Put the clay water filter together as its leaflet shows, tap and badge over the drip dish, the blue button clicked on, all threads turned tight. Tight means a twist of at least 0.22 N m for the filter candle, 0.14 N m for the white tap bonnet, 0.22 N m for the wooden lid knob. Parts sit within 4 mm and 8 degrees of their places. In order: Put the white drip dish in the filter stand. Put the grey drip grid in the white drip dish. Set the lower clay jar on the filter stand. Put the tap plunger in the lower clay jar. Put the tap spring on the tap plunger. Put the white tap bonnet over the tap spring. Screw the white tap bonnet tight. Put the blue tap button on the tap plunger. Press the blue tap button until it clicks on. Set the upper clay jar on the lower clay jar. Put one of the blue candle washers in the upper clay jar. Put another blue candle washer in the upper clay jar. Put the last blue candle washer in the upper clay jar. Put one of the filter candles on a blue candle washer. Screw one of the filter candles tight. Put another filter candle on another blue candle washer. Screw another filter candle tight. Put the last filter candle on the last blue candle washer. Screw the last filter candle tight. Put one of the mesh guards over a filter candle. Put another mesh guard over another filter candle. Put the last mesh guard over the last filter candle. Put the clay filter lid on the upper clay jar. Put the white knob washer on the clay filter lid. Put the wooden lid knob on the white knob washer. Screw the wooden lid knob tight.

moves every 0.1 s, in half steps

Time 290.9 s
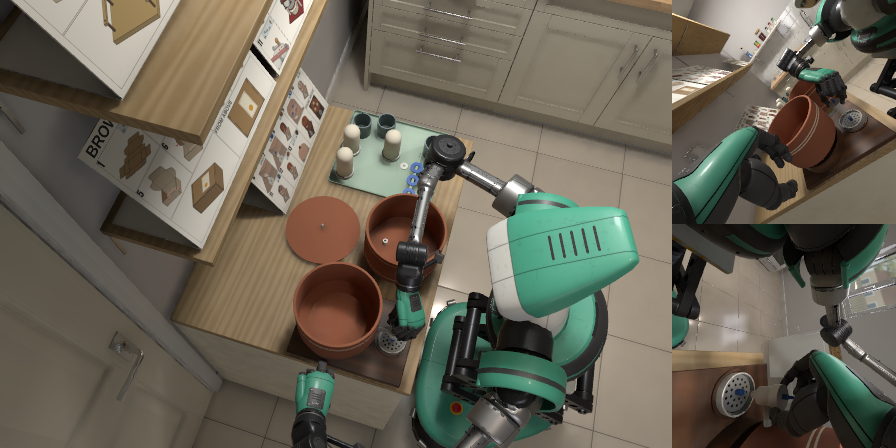C564 R535852352454587481539500408018t514523624i515568625m506544572r490540563l479540557e570825460 L488823313489595529475525407024t515473624i524434626m507434625r490459566l478461560e545836260

R504498493500586500500t502512497i501490498m500500497r500500497l501500498e508424500
R503498492501590501500m500500497r500500497l500500498e487452473
R501498490501594501500t502511498m500500497r500500497l500500498e470466448
R499498490499600501500m500500497r500500497l500500498e462458422
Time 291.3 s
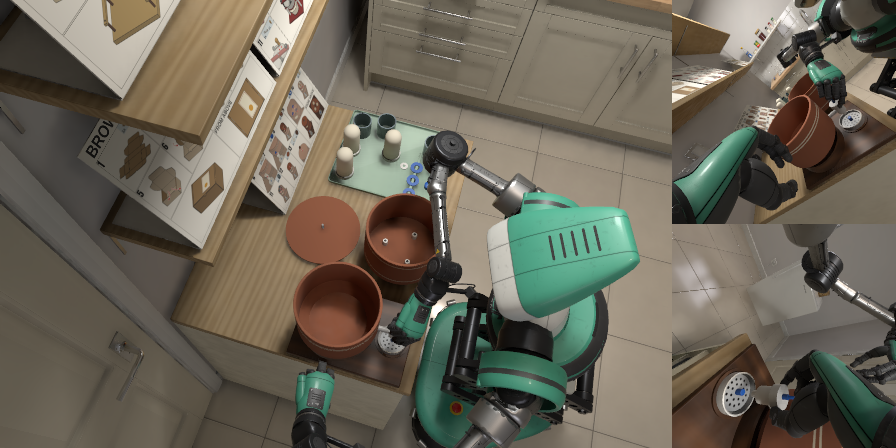C564 R535852352452587512477501403017t515524624i515569625m506544568r490540560l479540555e568814456 L488823313489595529475525407024t515473624i524434626m507434625r490459566l478461560e545836260

R499496490499606501500e463434398
R497496492501604501500m500500497r500501497l500501498e467434383
R496496493503596503500l500500498e476448383
R496496496503570503500t501505499i501495499m500500499r500500499l500500499e484472414
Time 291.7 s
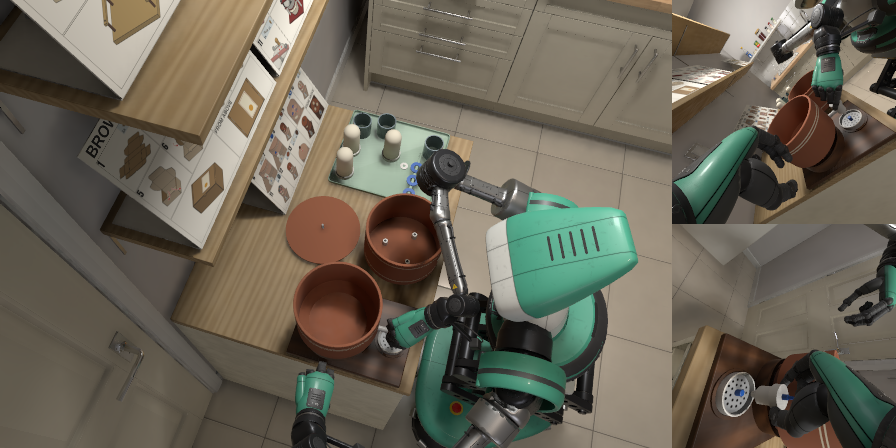C564 R535852351470587539421500439018t515523624i515569625m506544565r491541557l479540552e562803435 L488823313489595529475525407024t515473624i524434626m507434625r490459566l478461560e545836260

R499496499501538501500t499500500i500501500m500500502r500499502l500499501
R504498501500492500500t500499500
R506498503501450499500t500499500i500502500
R507500507501418499500t500498500i500502500
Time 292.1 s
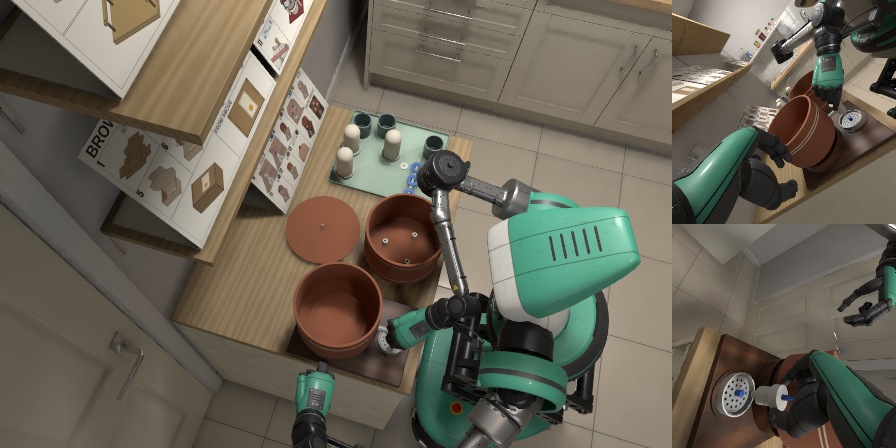C564 R535852351465587535430500429021t515522624i515571625m506544567r491540559l478539553e562803435 L488823313489595529475526407024t515473624i524434626m507434625r490459566l478461560e545835260

R507500510501400499500t500497500i500503500e533540617
R506500511499396499500t500497500e541548615
R503500508499402499500i500502500m500500503r500500502l500500503e540546593
R500500508499408499500m500500505r500500503e534540568
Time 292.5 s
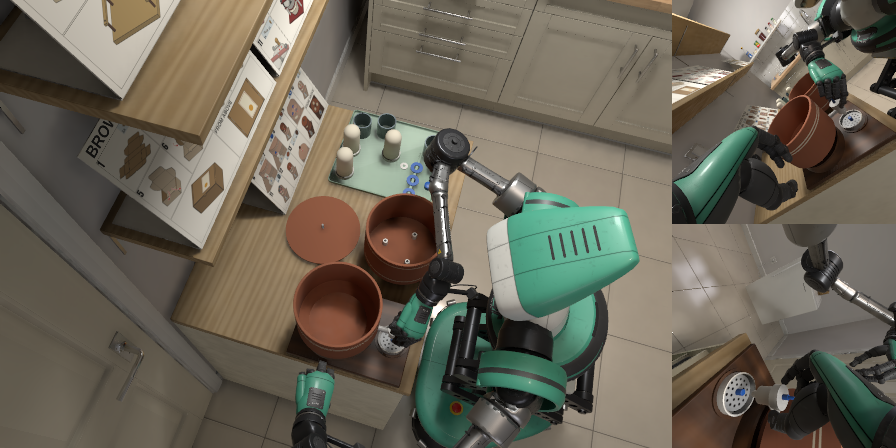C564 R536852352450587505492501400025t515519624i515574625m506544568r491540560l478539555e569811456 L488823313489595529475525407024t515473624i524434626m507434625r490459566l478461560e545836260

R499500507499410499500i500501500m500500506r500500503l501499503
R497498508499412499500t500502500i500499500m500500505r499500505l501500504
R497500508499412499500t500506500i500495500e489580497
R496500507499412499500e479576479
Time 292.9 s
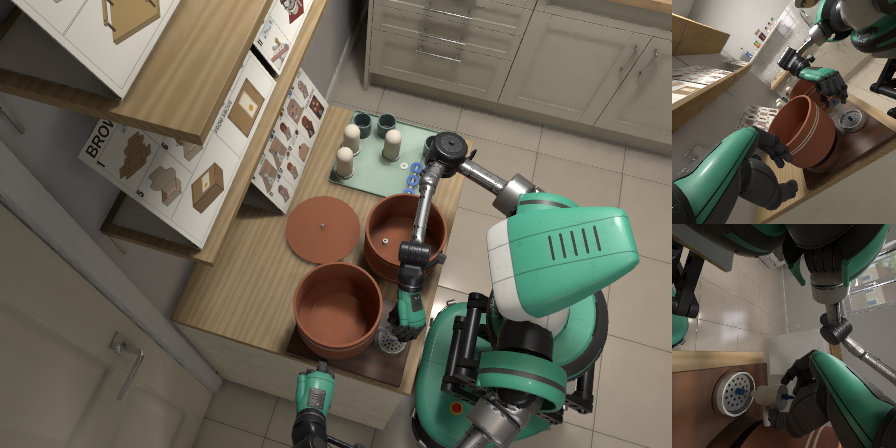C564 R536852352456586475551501414021t515522624i515572625m506543574r490540565l479539559e571823461 L488823313489595529475525407024t515473624i524434626m507434625r490459566l478461560e545836260

R497500503497434497500t500505500i500495500e479550473
R500498500t500502500i500498500
Rt500506499i501494499m500500498r500501499l500500499
Rt500511498i501490498m500500497r500500497l500500497
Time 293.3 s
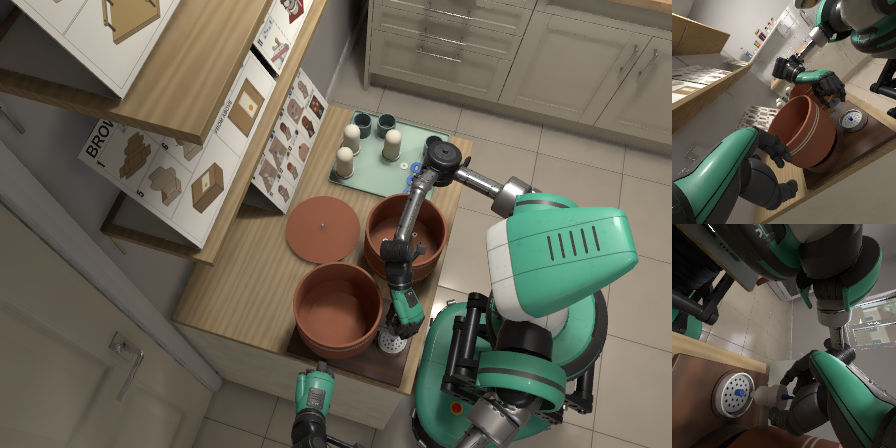C564 R535851352463586466567500426019t516523625i516569625m506543573r490540565l479539559e568829458 L488823313489595529475525407024t515473624i524434626m507434625r490459566l478461560e545836260

Rt500512497m500500497l501500497
R503500497501522499500t500514497i501489498m500500497r500500497
R503500494503556500500m500500497r500500497l501501497
R504498493501580501500m500500497
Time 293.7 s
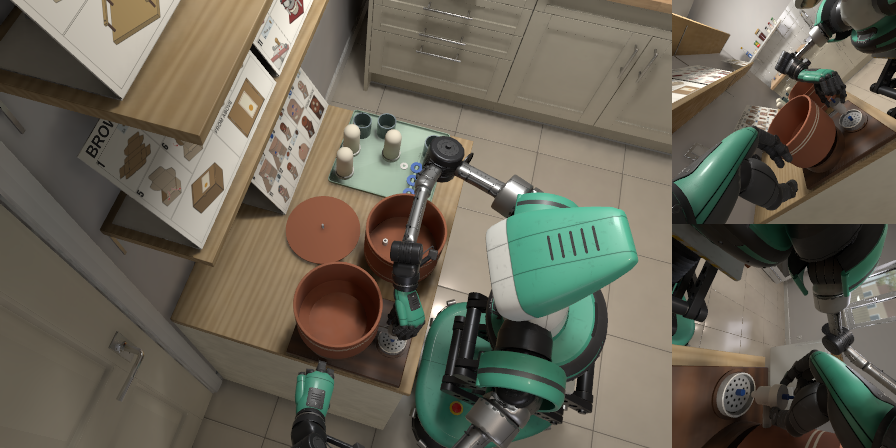C564 R535852352456587477547501412017t515524624i515569626m506543569r490540561l479540555e569826460 L488823313489595529475525407024t515473624i524434626m507434625r490459566l478461560e545836260

R503498492499586501500i501489497m500500497r500500497l500500498
R503500492499586501500m500500497r500501497l500500498
R501500490500590500500e482458465
R499498490500598500500m500500497r500501498l500501498e466464438
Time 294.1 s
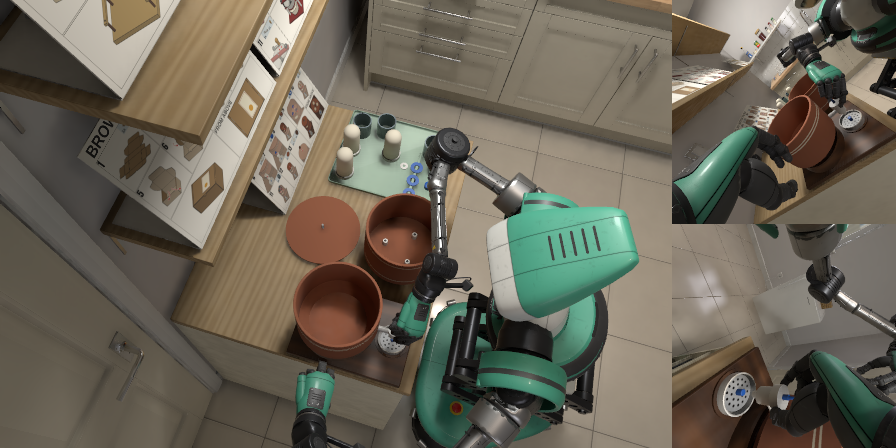C564 R536852352451587507488501401017t514524624i515569625m506543566r490541558l479540553e570814458 L488823313489595529475525407024t515473624i524434626m507434625r490459566l478461560e545836260

R496496490499604501500e459458411
R494496492500606503500e466430390
R493496493501600501500t502513497m500501499r500501499l500501499e470436383
R494496494501588501500t501510498i501492498e480458393
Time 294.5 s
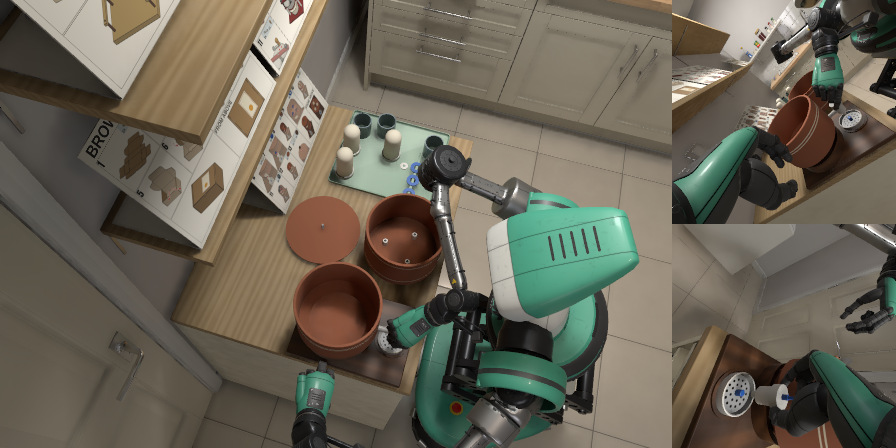C564 R535852351467587537426501432018t515524625i515569625m506544563r490541557l478541551e563803438 L488823313489595529475525407024t515473624i524434626m507434625r490459566l478461560e545836260

R497496497501558501500t500503500i500497500e489480429
R500498500501520501500t499500500i500501500m500499501r500499501l500499501
R503498503500474500500t499499500i500501500
R506498506500434500500t500498500i500502500
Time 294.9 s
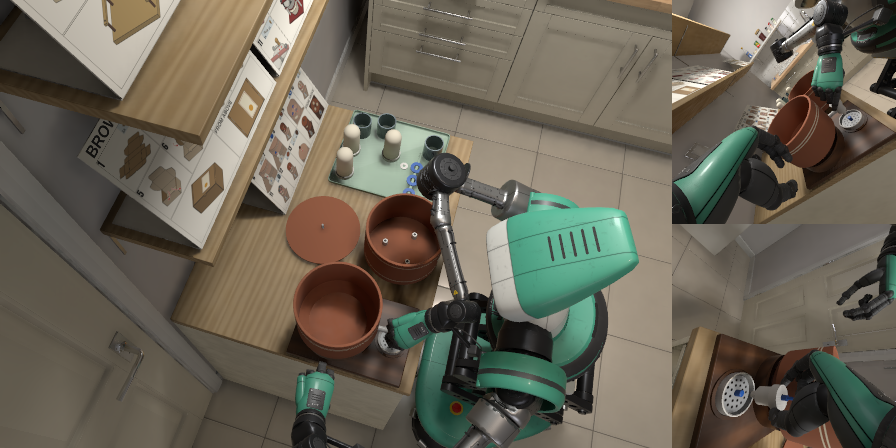C564 R535852351470587540420500440020t515522625i515570625m506543564r490541557l478541552e562801432 L488823313489595529475526407024t515473624i524434626m507434625r490459566l478461560e545836260

R508500508500408500500t500498500i500502500e526536610
R507502510499396499500t500496500i500504500m500500501r500500501l501500501e537546619
R504500510499396499500m500500505r500500504l501499504e540554605
R504502510499400499500t500498500m500500506r500499504
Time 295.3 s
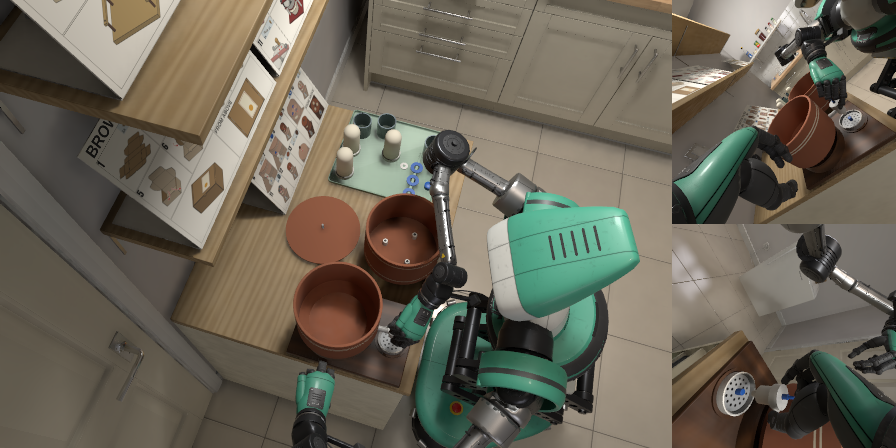C564 R536852352451586509483501401026t515518625i515574625m506543567r490540560l479540555e568810453 L488823313489595529475525407024t515473624i524434626m507434625r490459566l478461560e545836260

R501500507499406499500i500501500m500500506r500498503
R499500507497410497500m500500505r500500502l500500502
R497500506497410497500t500506500i500496500m500500504r500501504l500500504e497576508
R496500507497410500500t500507500i500495500
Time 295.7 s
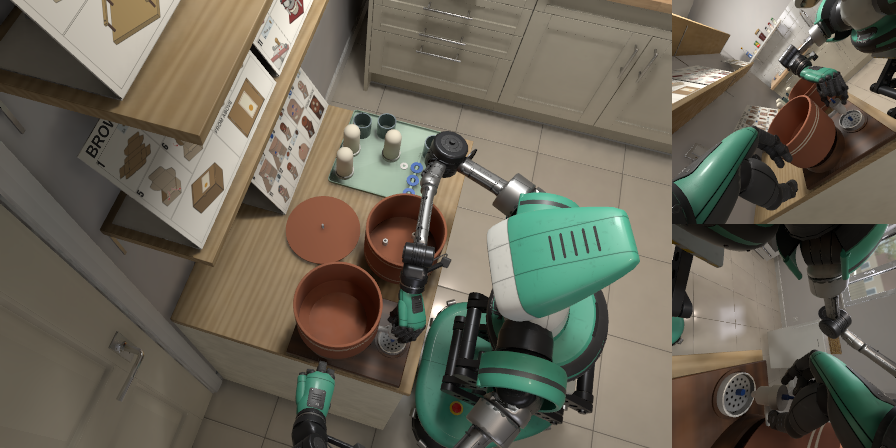C564 R536852352455587479544501410022t515521625i515573625m506543573r490540564l478539559e571822461 L488823313489595529475525407024t515473624i524434626m507434625r490459566l478461560e545836260

R497500506497422500500t500507500i500495500
R499498501499454499500t500502499i500499500
R503498497499494499500t500506498i501495499m500501499l501500499
R504500496500538500500t500510497i501491498m500500497r500500497l501500497
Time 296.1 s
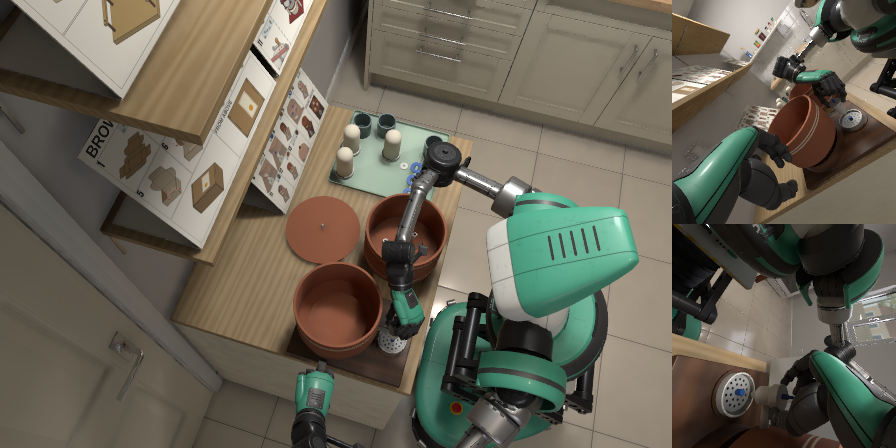C564 R535852352461587469563500422019t516523624i516570625m506543573r490540566l479539559e568829458 L488823313489595529475525407024t515473624i524434626m507434625r490459566l478461560e545836260

R506500494500568500500t500513497i501489497m500500497
R504498493500582500500i501491498m500500497r500500497l501500497
R503498492500588500500t502512498i501490498m500500497r500500497l500500498
R503498492500592500500m500500497l500500498e489446475
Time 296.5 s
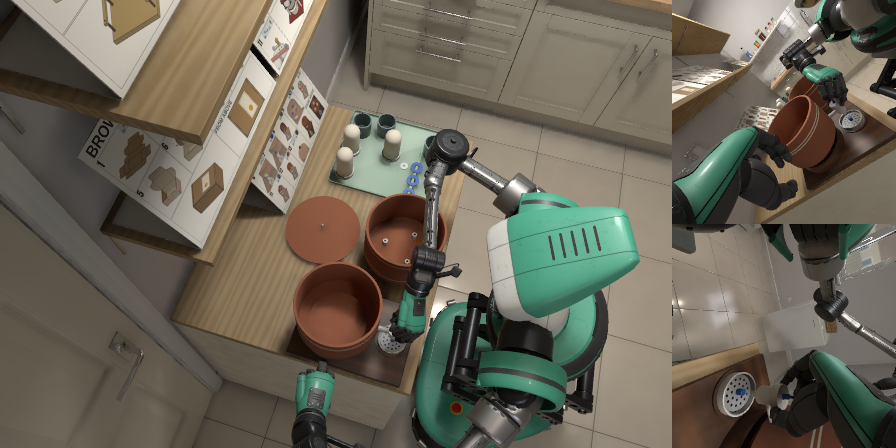C564 R535852352451587495510501401017t515524624i515569625m506543569r491540561l479540556e571819461 L488823313489595529475525407024t515473624i524434626m507434625r490459566l478461560e545836260

R501498490500596503500m500500497r500500497l500500498e472460449
R500498489500600503500e460458421
R497496489500606503500m500500497r499500497l500501498e460436395
R494496492500604503500e469430384
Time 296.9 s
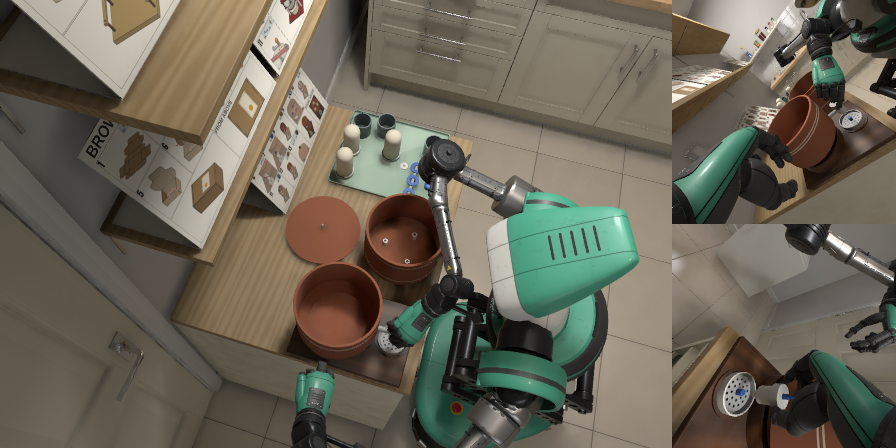C564 R535852352457587524452501413017t515524624i515569625m506543566r490540559l479540554e564809446 L488823313489595529475525407024t515473624i524434626m507434625r490459566l478461560e545836260

R494496492500596503500t502511498i501490498m500500497l500500498
R496496496501570501500t501505499i501495499m500500499l501500500
R499496499501536501500t499500500i500501500m500500502r501500501l500499501
R501498501501492501500t500499500
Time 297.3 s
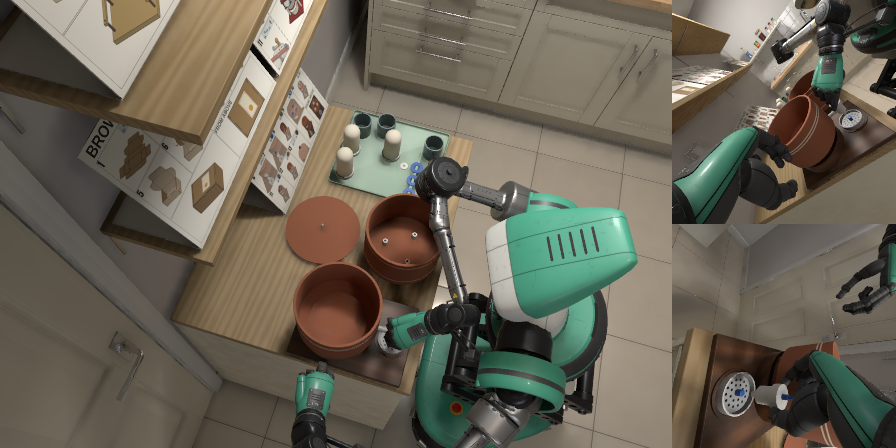C564 R535852351473587542416500445019t515523625i515570625m507543565r490540558l478540553e561803430 L488823313489595529475525407024t515473624i524434626m507434625r490459566l478461560e545836260

R506498503500450500500t500499500i500502500l500500501
R507498507500418500500t500499500i500502500e521530600
R507500510499400499500t499497500i500504500e534542619
R506500511499396499500t499496500i500503500
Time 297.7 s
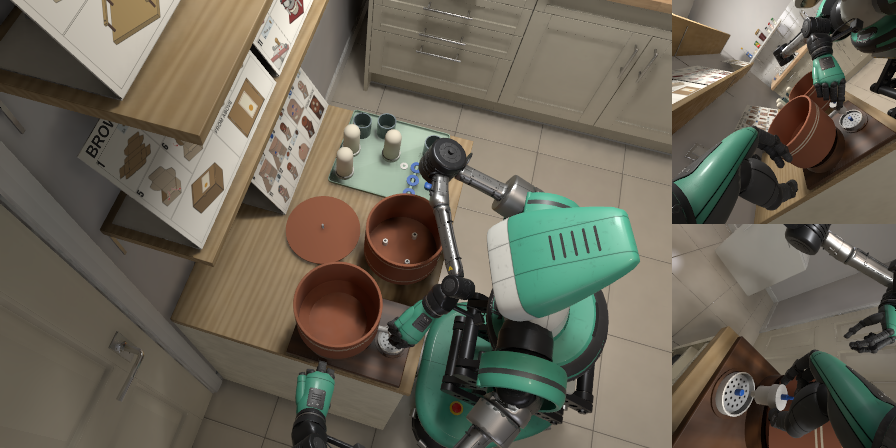C564 R536852351455587521460501409023t515520625i515574625m506543566r491540559l478540554e565807446 L488823313489595529475526407024t515473624i524434626m507434625r490459566l478461560e545835260

R504504510499400499500m500500501r500500501l500500501e540550590
R500500508499404499500m500500504r499500502l501499502e534540565
R499498507499408499500m500500506l501499504
R499498507497410500500t500504500i499499500m500500506r499500506l500499505
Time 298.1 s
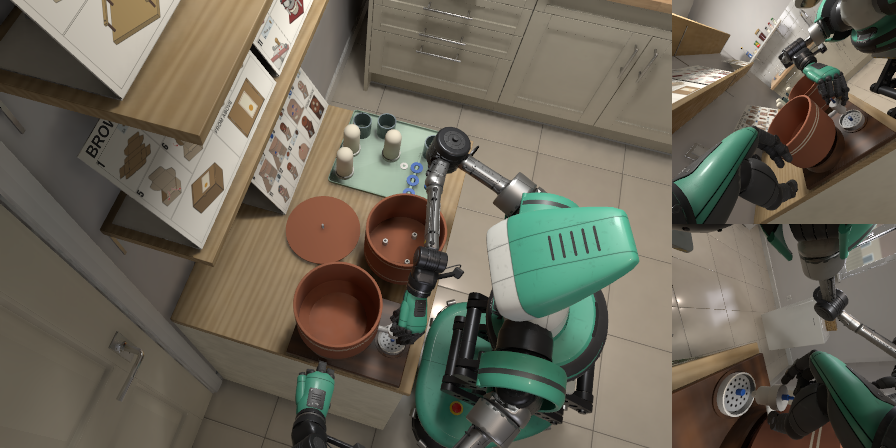C564 R536852352451587489524501403026t515518625i515575625m506543571r490540561l479539557e571817461 L488823313489595529475526407024t515473624i524434626m507434625r490459566l478461560e545836260

R496500507499412499500t500507500i499496500l500500504e490578496
R496502507499414499500i500496500e479572476
R499500501499440499500t500505500i500495500e482542476
R501500499499476499500t500502499i500499500
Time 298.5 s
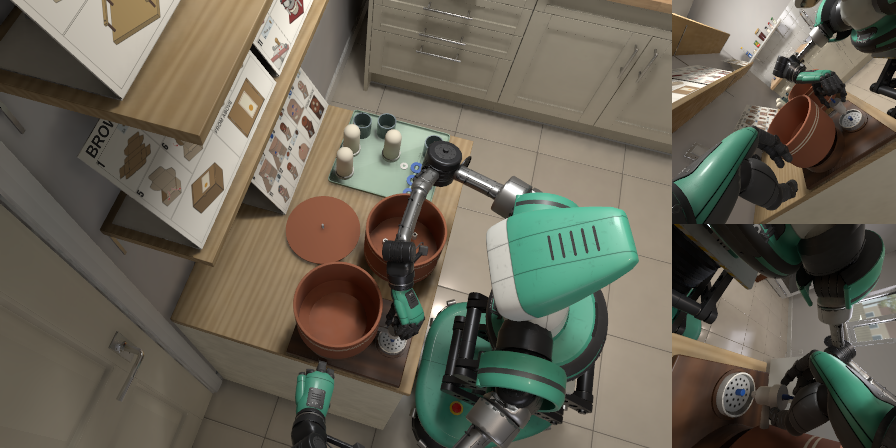C564 R535852352462586466566500425019t515522625i515571625m507543574r490540566l479539560e568829458 L488823313489595529475525407024t515473624i524434626m507434625r490459566l478461560e545836260

R501498496501522499500t500507498i500496499r500500499l500500499
R504500493501558499500t500511497i501492498m500500497r500500497l501500497
R504500493500580500500t501513497i502490498
R506498492500586500500m500500497r500500497l501501497
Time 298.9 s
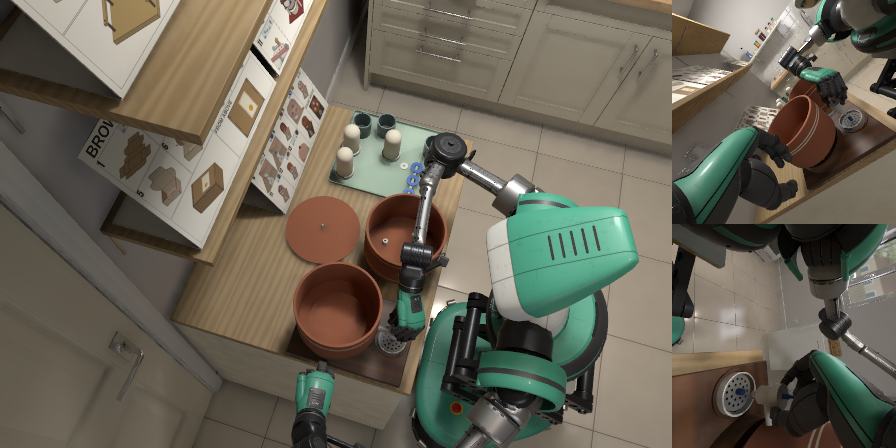C564 R535852352453587485532500405017t514524624i516569625m507543571r490540563l479539557e570823461 L488823313489595529475525407024t515473624i524434626m507434625r490459566l478461560e545836260

R506498492500590500500i501491498m500500497r500500497l501501497e496442484
R504498490499594501500m500500497e479458459
R501498490500600503500m500500497r500501497l500500498e465460434
R499496490500604503500t503511498m500500497r500501497l500500498e462440408
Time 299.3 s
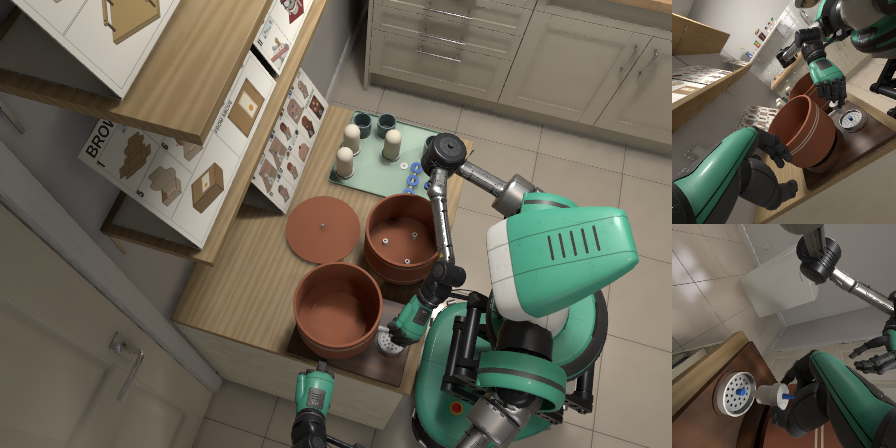C564 R535852352454587517467501406017t514524624i515570625m507543567r490540559l479540554e567814454 L488823313489595529475525407024t515473624i524434626m507434625r490459566l478461560e545836260

R496496490500606503500e466428387
R494496492500600503500m500500497r500501498l500501498e472444381
R496496493501582501500t501507499i500494499m500500499l500500499e479466397
R499496496501550501500t500502500i500499500m500500501r500500501l500500501e490482436
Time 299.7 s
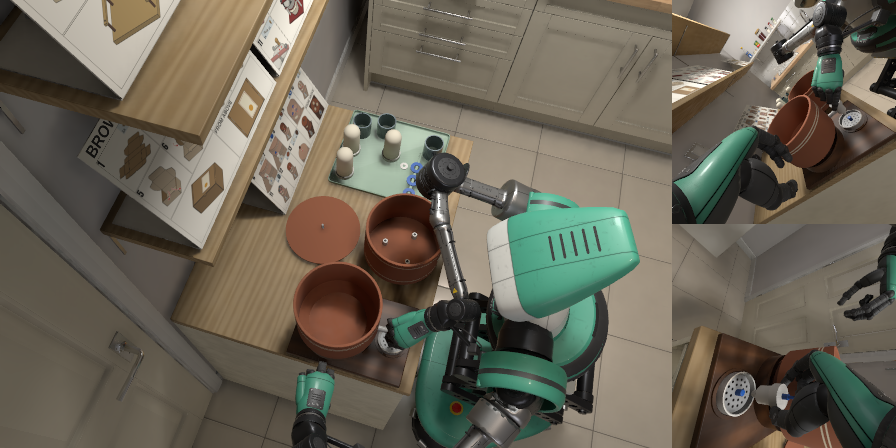C564 R535852351472587541418501443018t515524624i515570625m507543565r490541557l478540552e561803433 L488823313489595529475525407024t515473624i524434626m507434625r490459566l478461560e545836260

R501496499501512501500t500499500i500501500
R504498501501466501500i500502500
R506498506500430500500t500499500i500502500
R507500510499406499500t500498500i500503500
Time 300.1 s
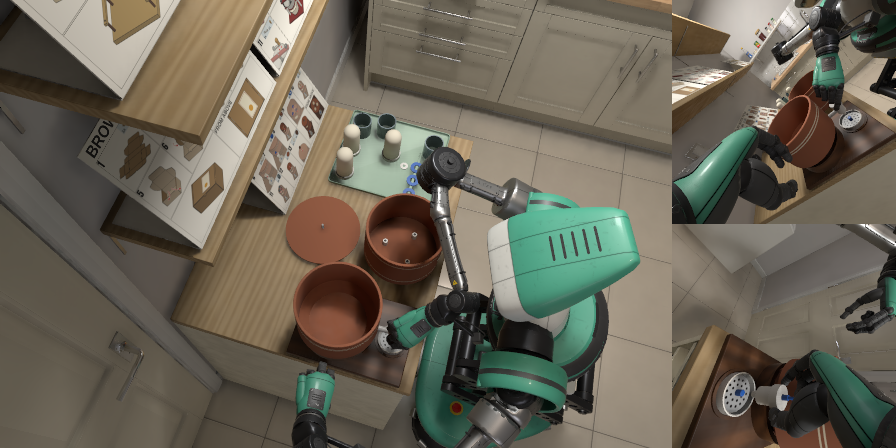C564 R535852351464587535431501427020t515522625i515572625m507543566r490541559l478540554e562804438 L488823313489595529475526407024t515473624i524434626m507434625r490459566l478461560e545836260

R506500511499396499500t499497500i500502500e538550617
R504502510499398499500m500500501e541548600
R503500508499402499500t500498500i500501500m500500504r500499503l500500502e540538579
R500500508499406499500m500500506r500498503e528542554
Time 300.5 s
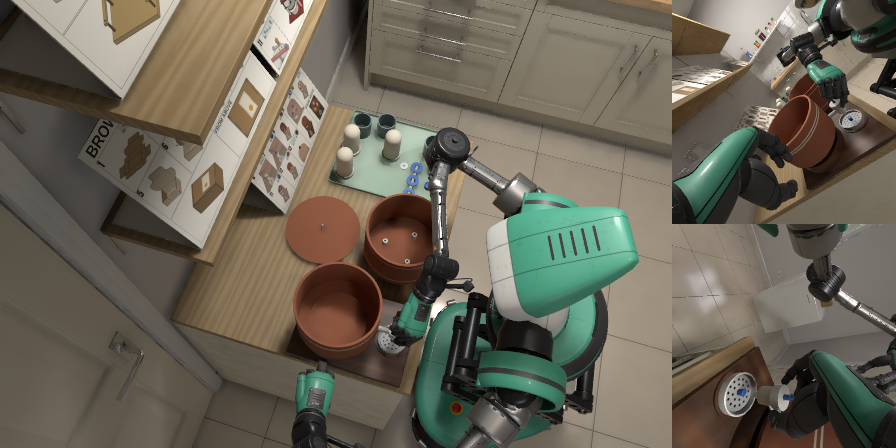C564 R536852352450587499503501400024t515519625i515574625m507543569r490540560l478540555e570813458 L488823313489595529475526407024t515473624i524434626m507434625r490459566l478461560e545836260

R496496507497410500500i500501500m500500505r500498503
R496500507499412499500t500506500i500496500m500500504r500500505l501499504e493578504
R497500506499412499500l501499504
R499502504497428497500i500496500
